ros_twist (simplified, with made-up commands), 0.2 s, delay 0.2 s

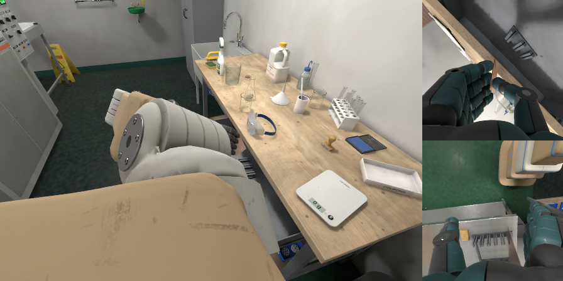R 289 -337 1108, 0 0 -100, 0 100 0, 156, tips 0 -96 181, 43 93 184, 14 93 184, -14 93 184, -43 93 184. L 227 718 944, 89 -16 -42, -21 67 -71, 0, tips 0 11 178, 43 -9 183, 14 -10 183, -14 -10 183, -43 -9 183. Camera 26 85 1561, 12 73 -67, 99 -16 0

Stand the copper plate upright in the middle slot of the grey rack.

right_twist: {linear: {x: 0.000, y: 0.000, z: 0.000}, angular: {x: 0.00, y: 0.00, z: 0.00}}
right_gripper: {position: 0.156}
right_thumb: {thumb_x: 0.000, thumb_y: 0.000, thumb_z: 0.000}
right_index: {index_x: 0.000, index_y: 0.000, index_z: 0.000}
right_middle: {middle_x: 0.000, middle_y: 0.000, middle_z: 0.000}
right_ring: {ring_x: 0.000, ring_y: 0.000, ring_z: 0.000}
right_little: {little_x: 0.000, little_y: 0.000, little_z: 0.000}
left_twist: {linear: {x: 0.009, y: -0.008, z: -0.079}, angular: {x: 0.53, y: 0.21, z: -0.48}}
left_gripper: {position: 0.000}
left_thumb: {thumb_x: 0.000, thumb_y: 0.000, thumb_z: 0.000}
left_index: {index_x: 0.000, index_y: 0.000, index_z: 0.000}
left_middle: {middle_x: 0.000, middle_y: 0.000, middle_z: 0.000}
left_ring: {ring_x: 0.000, ring_y: 0.000, ring_z: 0.000}
left_little: {little_x: 0.000, little_y: 0.000, little_z: 0.000}
